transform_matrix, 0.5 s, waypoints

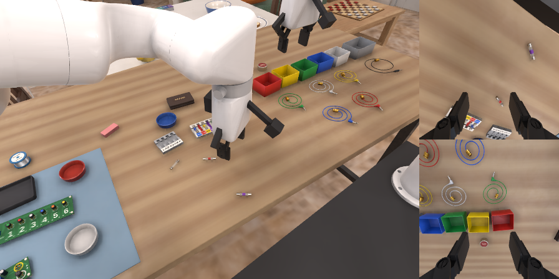R 497 -303 165, 0 0 -100, 11 99 0, 66. L 366 14 66, 0 -1 -100, -43 90 -1, 66. Camera 54 255 476, 60 -36 -71, -55 -83 -5
right matrix: -0.994 0.106 -0.001 0.497 0.106 0.994 0.005 -0.303 0.002 0.005 -1.000 0.165; gripper: 0.066
left matrix: -0.901 -0.434 0.005 0.366 -0.434 0.901 -0.006 0.014 -0.002 -0.008 -1.000 0.066; gripper: 0.066

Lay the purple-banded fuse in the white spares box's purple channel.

right matrix: -0.994 0.107 -0.001 0.497 0.107 0.994 0.004 -0.303 0.001 0.004 -1.000 0.165
left matrix: -0.635 -0.772 -0.005 0.273 -0.772 0.635 -0.004 0.052 0.006 0.001 -1.000 0.037
